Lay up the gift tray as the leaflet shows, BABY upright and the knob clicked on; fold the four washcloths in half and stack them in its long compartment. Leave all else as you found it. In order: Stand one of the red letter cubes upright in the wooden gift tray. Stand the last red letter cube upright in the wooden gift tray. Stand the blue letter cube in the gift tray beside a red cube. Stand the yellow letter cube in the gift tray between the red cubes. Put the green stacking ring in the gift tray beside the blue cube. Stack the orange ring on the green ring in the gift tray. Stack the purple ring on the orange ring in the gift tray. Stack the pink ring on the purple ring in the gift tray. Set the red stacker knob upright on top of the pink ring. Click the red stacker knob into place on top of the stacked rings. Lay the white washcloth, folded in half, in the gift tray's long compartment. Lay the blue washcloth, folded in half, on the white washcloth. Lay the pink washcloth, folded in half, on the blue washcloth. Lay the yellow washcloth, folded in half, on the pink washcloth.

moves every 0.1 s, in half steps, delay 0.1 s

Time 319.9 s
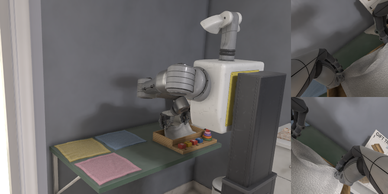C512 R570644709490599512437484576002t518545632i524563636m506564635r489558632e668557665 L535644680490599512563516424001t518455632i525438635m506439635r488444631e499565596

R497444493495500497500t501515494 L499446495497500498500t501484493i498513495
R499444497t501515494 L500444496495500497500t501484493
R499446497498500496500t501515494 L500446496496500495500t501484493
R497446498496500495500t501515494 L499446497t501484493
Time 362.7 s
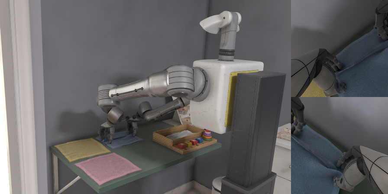C512 R479662689500600501435499576032t516532632i524578635m507582634r488582632e580582660 L442662658500600501565501424043t514476633i525417635m507417635r488415631e456569562

Rt498496501m500495500r500493500 Lt498512500m500495501
R504506498t498495501 Lt498511500
Rt499495501i500498500 L502506497
Rt499495501r500498500 Li500496500
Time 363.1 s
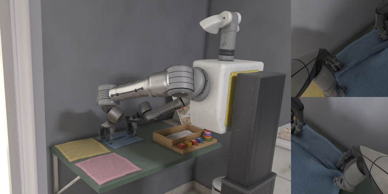C512 R479662689500600501435499576029t516532632i524576635m507578635r489573632e580582660 L442662658500600501565501424055t513485634i525415636m507414635r488414631e455569562

R503508495i500499500 Lt499502500i500499500m500498501r500501500
Rt499496501 Lt500493500i500503500m500501500r500504500
Rt499496501m500499500 L502504497t501485499i499507499m500503500r500505500
Lt502479497i499511498m500505499
R505506496t499496501i500500501 L504506498t501482498r500503500
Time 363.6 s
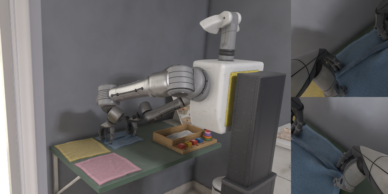C512 R479662689500600501435499576031t515529633i524576635m507577635r489572632e580582660 L442662658500600501565501424049t513482634i525418635m507415635r488418631e455569562

Rt499495501m500500501r500501500 Lt500488498i500508499m500507499r500505500
Rt499493501i500503501m500502501r500506500 Lt499497500i500504500r500506500
Rt498491501i501506500m500505501r500510500 Lt499501501i500502501m500504501r500505500
Rt498491501i501507500m500505500r500511500 Lt499503501m500503501r500504500
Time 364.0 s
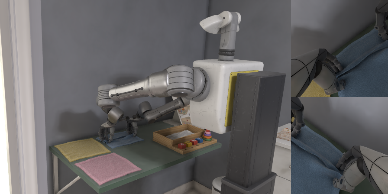C512 R479662689500600501435499576035t515526634i524577636m507578635r489575632e580582660 L442662658499600501565501424030t516469632i524425634m507421634r488424631e455569562

Rt499491500i501507500m500506500 L502506497t499503501r500503500
Rt499491500i500506500 L502508497t499504501i500501500m500503500r500503500
R501506498t498491500i500506500m500505501 Lr500503500
Rt499492501
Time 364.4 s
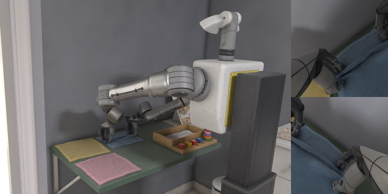C512 R479662689500600500435500576045t514520633i525582635m507582634r489584632e580582660 L442662659499600501565501424030t515470633i524426635m507422635r488428631e456569562

Rt500501501i500500501m500502501r500496500 Lt499504501i501499500r501500500
Rt501510499i500495500m500499500r500494500 Lt499506501i501497501m500500501r500495500
Rt501518497i499490499m500496500 Lt498509501i501494501m500498501r500491500
Rt502522496i499488498m500495500 Li500493501m500497500r500491500
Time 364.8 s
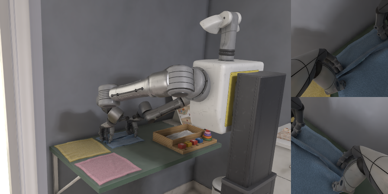C512 R479662689500600500435500576044t514521634i525582636m507582635r489580632e580582660 L442662659499600501565501424031t515470633i525426635m507422635r489426631e456569562

Rt501514497r500497500 Lt498510501i500492500r500494500
Rt499504500i500495500m500495500r500496500 Lt498510501i500493500m499497500
R505506496t498497501i500498500r500495500 L505506496t498511501i501493501m499496501
Rt498495502r500495500 Lt498511501i501494501
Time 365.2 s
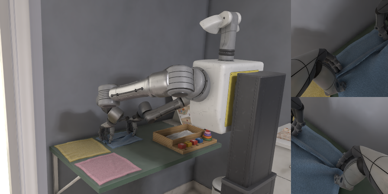C512 R479662689500600501435499576022t517537631i524574635m507578635r489575632e580582660 L442662659500600501565501424037t515474633i524421635m507420634r489419631e455569562

Rt498495501i500499500r500498500 L502506497t499502501i501498501m500499501r500503500
R502508497t498492501i501501500m500499500r500502500 Lt500494499i500503499m500501500r500506500
Rt498490502i501504501m500501501r500506500 Lt501486498i500507499m500503500r500505500
Rt498489502i501505501m500502501r500507500 L502506497t502480496i499510498m500505499
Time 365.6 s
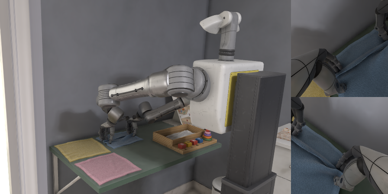C512 R479662689500600501435499576026t516533632i524574635m507577635r489573632e580583660 L442662658500600501565501424041t514478634i525420635m506419635r489421631e455569562

Rt498490502 Lt501484497i499507499
R504506498t498490501i500506501 L502506497t500493499r500502500
Rt498489501m500503501 Lt499501501r500504500
Rt498490501i500506501 L502506497t498504502i500500501m500502501
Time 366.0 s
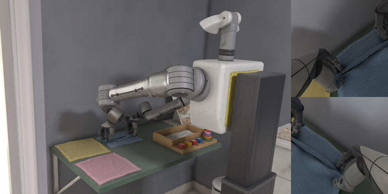C512 R479662689500600501435499576035t515526634i525577635m507577635r489580632e580582660 L442662659499600501565501424020t517461631i524427634m506423634r489425631e456569562

Rt499492501 Lt498506502r500503500
Rt499493501m500503501 L503508495m500502501r500502500
R504506498 Lr500502500
Ri501504500m500503501 Lt499505501m500502500r500502500
hold
Rt499496500 L503510495t499505501i501498500
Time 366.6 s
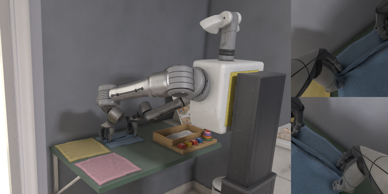C512 R479662689500600500435500576042t514521634i525580636m506579635r489580632e580582660 L442662659499600502565502424022t516464633i524428635m506424635r489430631e456569562

Rt500503500i500497500m500499500r500497499 Lt499505501
Rt501509499i499495500m500498500r500494499 Lt499507502i501497501m500501501r500497500
Rt501517497i499491499m500496499 Lt498510501i500496501m500500501r500494500
Rt502524494i499487497m500493498r500496500 Lr500493500
R501504498t501519495r500497500 Lt498511501i500496501
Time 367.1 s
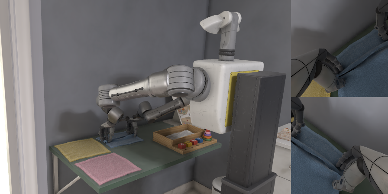C512 R479662689500600500435500576035t515526634i525577636m507578635r489575631e580582660 L442662659499600502565502424024t516466633i525427635m506424635r489428631e456569562

R502504497t500506499i500494499m500495500r500496500 Lt498510502i500495501
R502504497t498499501r500496500 Lt499504501i500498500r500502500
Rt498495502i500499501r500497500 L504508493t500498500i500501500m500501500r500506500
R502506497t498495502i500500501r500497500 Lt500493499i500504500m500502500
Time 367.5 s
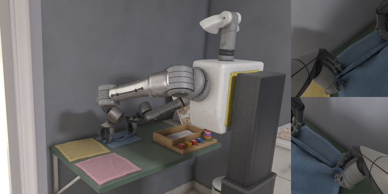C512 R479662689500600501435500576013t517542631i524569634m507572634r489571631e580583660 L442662659499600501565502424029t515471633i524426635m506424635r489423631e456569562

Rt498495502m500498501r500497500 L503510495t501489498i500506499m500504499
Rt499495502 Lt500490498
Ri500501500r500498500 L505508496t500494499r500502500
R504508498t499496501 Lt500492498i499507499m500505500
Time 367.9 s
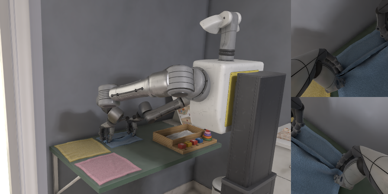C512 R479662689500600501435499576016t516537633i524568635m507571635r489567631e580583660 L442662659499600501565502424020t517463632i525428635m507425634r489429631e456569562

Rt499495501i500502501m500500501r500502500 Lt500492498i499507499
Rt499494501m500499500r500504500 Lt500489496i499509498m500506499r500502500
Ri501502501 Lt500490497i499509498m500507499r500503500
R504506498t500498501i501500500m500497500r500500501 L503508495t500490497i499509498
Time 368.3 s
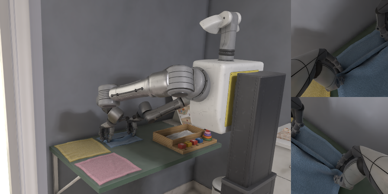C512 R479662689500600501435499576018t516535633i524568635m507571635r489568631e580583660 L442662659499600502565502424012t517458631i524431634m507427635r489431631e456569562

Rt500501500i500499500m500499500r500496500 Lt500492497i499509498
Rt500509498i499495499m500497499 Lt500491497i499510497m500506499r500502500
Rt501517494i499490497m500495498r500497500 Lt500492497r500502500
Rt501518494i499490497m500494498 Lt500491497r500502500
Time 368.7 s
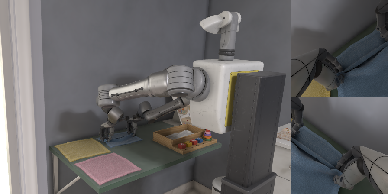C512 R479662689500600501435499576018t516535633i525568635m507570635r489567631e580582660 L442662659499600502565502424008t518455631i524432635m507430634r489433632e456569562

R503506495t501513495i499491497r500499500 L504510493t500491496i499511497r500502500
R503506495t500511496r500499500 Lt500491496
Rt500511496 L504508493t500491496
Rt500511496m499496499r500499500 Lt500491497m500506499
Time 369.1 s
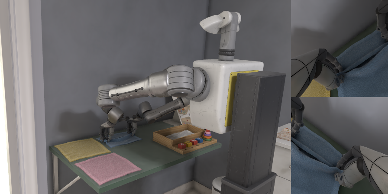C512 R479662689500600501435499576007t518543631i524565634m507567634r489564631e580583660 L442662659499600502565502424007t518455631i524433635m507431635r489435632e456569562

R504508498t500511496i499491497m499495499 Lt500490497
Rt500511496r500499500 L506510494t500490497
Rt500511496 Lt500490496i499511497r500502500
Rt500512496 Lt500490496m499506498
R502506497t500512496 Lt500490496
Rt500512496i499490497 L504510493t500489496i499512496m500507498
R502508497t500512496r500499500 Lt500489496
Rt500512495m500495499 Lt500489496
Rt500512495 Lt500489495r500501499
Rt500512495 Lt500489495
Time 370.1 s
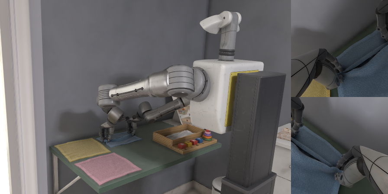C512 R479662689500600501436499576006t518543632i524565634m506566634r489562631e580583660 L442662659499600502565502424006t518455631i524433635m507432635r489437631e456569562

Rt500513495i499490497 Lt500489495
Rt500513495 Lt500489496
R503502495t501513495 L505504496t500489496
R503494495t501513495i499490497r500499500 L507496497497502498500t500489496
R500482496t501513495m500495498 L507482497t500489495r500501500
R499464495498498499500t501513495 L507464497497500498500t500489495
R500446496t501514495i499490497m500495499 L507446497t500488495
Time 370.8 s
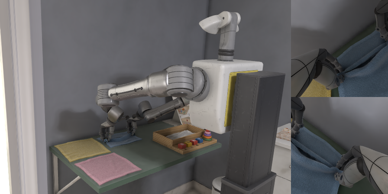C512 R478660689500600500435500576006t517543632i525564635m506566634r489561631e580582660 L442660659500600500564500423005t518455631i524434635m507433635r489437631e455568562

R502436497t501514495 L507434497498500499500t500488496
R504430498t501514495r500499500e502460520 L507428500t500488496
R507428500t501515495i498489496m500494498e505456522 L509428501t500488495
R515432502t501515494e513460522 L517432503t500488495r500501500
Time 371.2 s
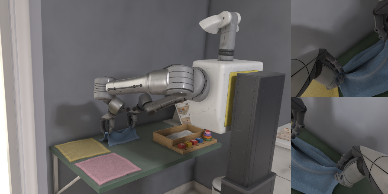C512 R479647689500600500435500576006t517543632i525564635m506565635r489561631e582575664 L443647659500600500565499424005t518455632i524434635m507433635r489437631e451560560

R524438507t501515494r500499500e520464521 L525438506t500488495i499512496m499506498
R538448514t501515494i499488496 L539450512t500488495
R553464521t501515494 L551464520t500488495
R563480524t501515494 L563478524t500488495m500506498
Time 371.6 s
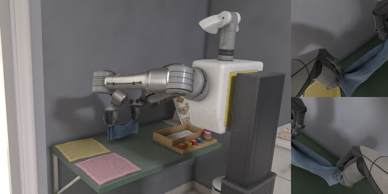C512 R483637690500600500435500576005t517543632i525564635m507565635r489560631e588568670 L448637660500600500565499424005t518455632i524435635m506433635r489438632e450552561

R566490526t501515494 L566486526t501487495
R566492526t501515494 L566492526t501487495
R564494525t501515494e554486514 L566496526t501487495
R564496525t501515494 L566496526t501487495r500501500
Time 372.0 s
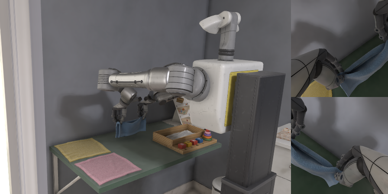C512 R497634697500600500435500576005t517543632i525564635m507565635r489560631e601565674 L462634667501600499565499424005t518456632i524435635m506433635r489438632e454551567

R564498525t501515494 L565498524t501487495
R566500526t501515494 L565500524t501487495
R566500526t501515494 L564500525t501487495
R564500525t501515494 L564498525t501487495
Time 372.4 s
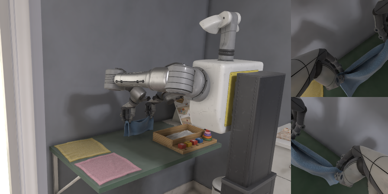C512 R509634702500600500435500576005t517543632i525564635m507565635r489560631e613563676 L474634671501600499565499424005t518456632i524435635m506433635r489438632e461551575

R564500525t501515494e547488503 L565500524t501487495
R563500524t501515494e546484502 L565500524t501487495
R565500524t501515494e547486500 L563500524t501487495
R565500524t501515494e548486499 L563500524t501487495
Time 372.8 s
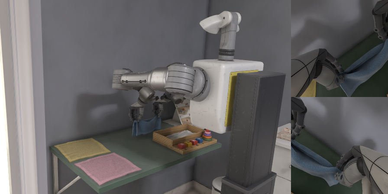C512 R524634708500600500435500576005t517543632i525564635m507565635r489560631e625560677 L489634678501600499565499424005t518456632i524435635m506433635r489438632e470552582

R564500525t501515494 L564500525t501487495
R564500525t501515494 L565500524t501487495
R565500524t501515494 L565500524t501487495
R564500522t501515494 L564500522500502500500t501487495
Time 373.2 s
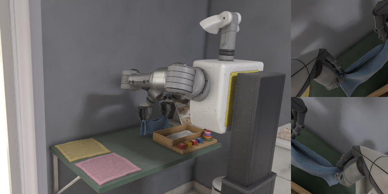C512 R535634713500600500435500576005t517543632i525564635m507565635r489560631e636557676 L500635683501600499565499424005t518456632i524435635m506433635r489438632e480553589

R564502522498502499500t501515494 L563500524t501487495
R561502523t501515494 L561500523t501487495
R559500522t501516494r500499500 L557500521t501487495
R554500519t501516494e530484493 L552500518t501487495
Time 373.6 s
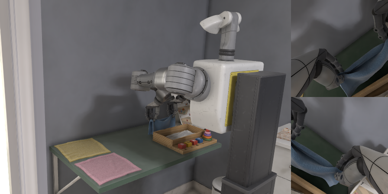C512 R550635719500600499436501577005t517543632i525564635m507565635r489560631e646555674 L515635689501600498564498423005t518456632i524435635m506433635r489438632e492555595

R544498515t501516494i498488496e522486495 L546500514t501487495
R533498511t501516494m500494498e514490497 L534500509t501487495
R526500507t501516494e508496498 L525500506t501487495
R515500502t501516494m499493498e503498499 L515498502t501487495
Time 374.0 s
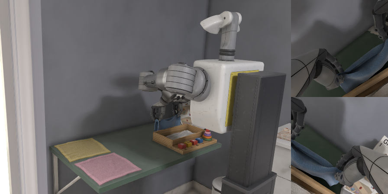C512 R559635722500600499436501577005t517543633i525564635m507565635r489559631e652552673 L523636693501600498564498423005t518456632i524435635m506433635r489438632e501556598

Rt501516494 Lt501487495
Rt501516493 Lt501487495
Rt501517493i498487495m500493497r500499500 L498498496t501487495
Rt501517494 Lt501487495
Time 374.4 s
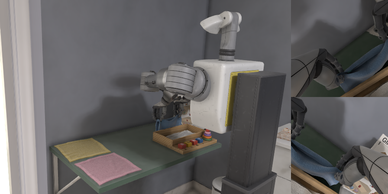C512 R560636723501600499436501577005t517543633i525564635m506564636r489559631e653551673 L525636693501600498564498423005t518456632i524435635m506433635r489438632e503556599

R501496498502500501500t501517494 Lt501487495
Rt501517493 Lt501487495
Rt501517493 L499498495t501487495
Rt501517493 Lt501487495
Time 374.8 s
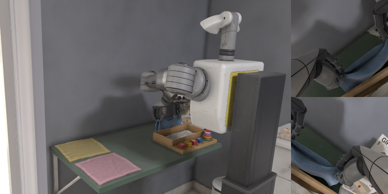C512 R560636723500600500436500577005t517543633i525564635m506564636r489558631e653551672 L525636693501600499564499423005t518456632i524435635m506433635r489438632e503556599

Rt501517493 Lt501487495
Rt501517493 Lt501487495
R500498496t501517493 Lt501487495
Rt501517493 Lt501487495
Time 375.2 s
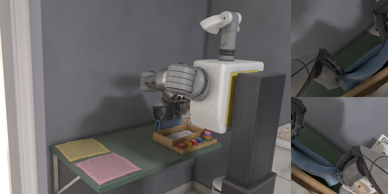C512 R560636723500600500436500577005t517543633i525564635m506564636r489558631e653551672 L525636693501600499564499423005t518456632i524435635m506433635r489438632e503556599

Rt501517493 Lt501487495
Rt501517493 Lt501487495
Rt501517493 Lt501487495
Rt501517493 Lt501487495
Rt501517493 Lt501487495
Rt501517493 Lt501487495
Rt501517493 Lt501487495
R501498494t501517493 L502496492t501487495
R506498490t501517493 L506498487t501487495
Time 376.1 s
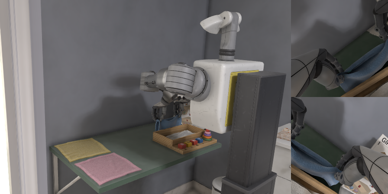C512 R560636723500600500436500577005t517543633i525564635m506564636r489558631e653551672 L525636693501600499564499423005t518456632i524435635m506433635r489438632e503556599

R512498484t501517493 L510498483502500501500t501487495
R516500477502500501500t501517493 L516500477t501487495
R519502472t501517493 L522500471502500501500t501487495
R524504468502500501500t501517493 L524502468502500501500t501487495e493508496
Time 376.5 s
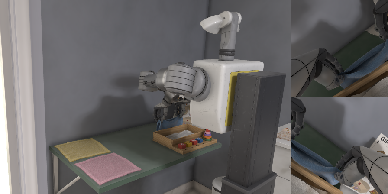C512 R563636720500600500436500577005t517543633i525564635m506564636r489558631e656551671 L527636690500600499564500423005t518456632i524435635m506433635r489438632e501556599

R527504467503500502500t501517493 L525504466503500502500t501487495
R526508465t501517493 L526508465t501487495
R526512465502500504500t501517493 L526512465502500504500t501487495
R525514466502500504500t501517493 L525514466502500504500t501487495
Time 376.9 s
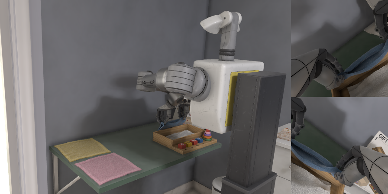C512 R568638714499600502436497577005t517543633i525564635m506564636r489558631e662552669 L532638684499600502564502423005t518456632i524435635m506433635r489438632e499556598

R524518468504500505500t501517493 L526516469502500504500t501487495
R523518470t501517493 L523518470503502502500t501487495
R523518470503500502500t501517493 L523518470503500502500t501487495e505526496
R521518473503500502500t501517494 L519518472502500504500t501487495e504534493
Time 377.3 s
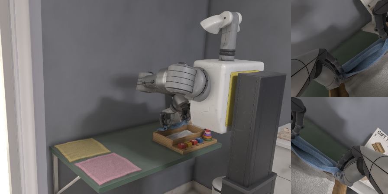C512 R573641708496600505436494577005t517543633i525564635m506564636r489558631e668554665 L537642678496600504563506423005t518455632i524435635m506433635r489438632e499557598

R517518475503498502500t501516494 L519516476502500504500t501487495e507536493
R514514481502498504500t501516494 L514512481503500502500t501487495e507522497
R512510484502500504500t501517493 L509510485503500502500t501487495
R507506488t501517493 L507508488t501487495
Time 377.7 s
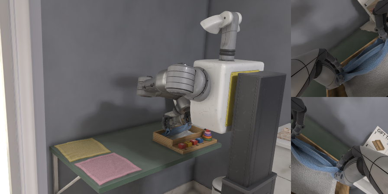C512 R576645704494600507436491576005t517543633i525564635m506565636r489558631e672557662 L541645674495600506564508423005t518455632i524435635m506433635r489438632e499563596

R502502492t501516494 L505502491t501487495
R500500496t501516494 Lt501487495
Rt501516494 Lt501487495
Rt501516494 Lt501487495
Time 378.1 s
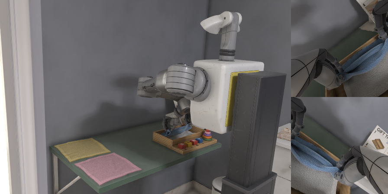C512 R577646703494600507436490576005t517544633i525564635m506565636r489558631e674558661 L542646673494600507563509423005t518455632i524435635m506433635r489438632e500563596

Rt501516493 Lt501487495
Rt501516493 Lt501487495
Rt501516494 Lt501487495
R499496495t501517494 Lt501487495
Rt501517494 Lt501487495
Rt501517494 Lt501487495
Rt501516493 Lt501487495
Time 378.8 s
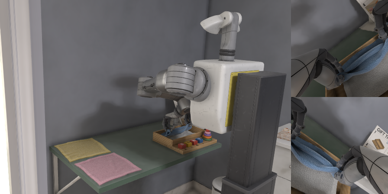C512 R577646702494600507436490576005t518544633i525564636m506565636r489558631e674558661 L542646673494600507563509423005t518455632i524435635m506433635r489438632e500563596

Rt501516493 Lt501487495
Rt501516493 L500498496t501487495
R500500496t501517494 L501500494502500501500t501487495
R504502493t501517494 L504502493t501487495
R506506490502500501500t501517494 L505506491t501487495
R507506488t501516493 L507508488t501487495
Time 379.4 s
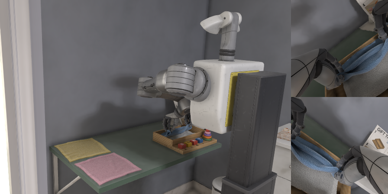C512 R577646702494600507436490576005t518544633i525564636m506565636r489558631e674558661 L542647672494600507563510423005t518455632i524435635m506433635r489438632e500563596

R508510486502500501500t501516493i498486495 L509510485502500501500t501487495
R510510487t501516493e502506497 L511510486t501487495
R511514486502500501500t501517493e503508495 L511512486502500501500t501487495e509522496
R511512486t501517494 L511514486502500501500t501487495e507528493
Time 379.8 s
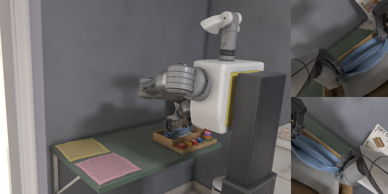C512 R579649700493599508436489576005t518544633i525564636m506565636r489558631e675560659 L544649670493599508563510423005t518455632i524435635m506433635r489438632e501565596

R509514485502500501500t501517493 L510516483502500501500t501487495e505530491
R509512485t501517493 L509514485t501487495e507528493
R508512486502500501500t501517493m500492497 L508512486502500501500t501487495
R507512488t501516493 L507510488502500501500t501487495
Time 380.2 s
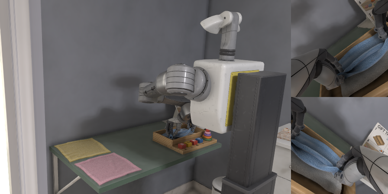C512 R581652697492599509436488576005t518544633i525564636m506565636r489558631e677562658 L546652668492599509563511423005t518455632i524435635m506433635r489438632e501570594

R506510490t501516493 L506510490t501487495
R505508491502498501500t501516493 L505508491t501487495
R504506493t501517493 L502504492502500501500t501487495
R503502495t501517493 L501502494t501487495
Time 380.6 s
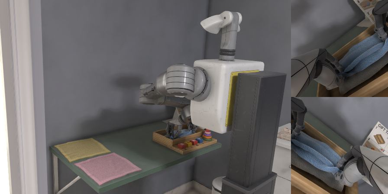C512 R583655696492599510436487576005t517543633i525564636m507564636r489558631e678564656 L547655666492599509563512423005t518455632i524434635m506433635r489438632e502572594

Rt501517493 Lt501487495
Rt501517493 Lt501487495
R499498497t501517493 Lt501487495
Rt501517493 Lt501487495
Rt501517493 Lt501487495
Rt501517493 Lt501487495
Rt501517493 Lt501487495
R498498499502500501500t501517493 L498498499t501487495
R496498502t501517493 L497498501502500501500t501487495
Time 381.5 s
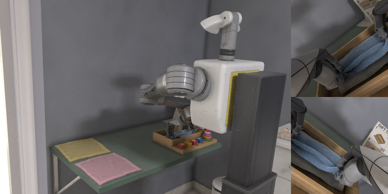C512 R583655696492599510436487576005t518543633i525564636m507564636r489558631e678564656 L547655666492599510563513423005t518455632i524434635m506433636r489438632e503572594

R496498502502500501500t501517493 L496498502503500502500t501487495
R493498503503500502500t501517493 L495500504503500502500t501487495
R493500503t501517493 L493500503502500504500t501487495
R493500503502500504500t501517493 L493500503502500504500t501487495
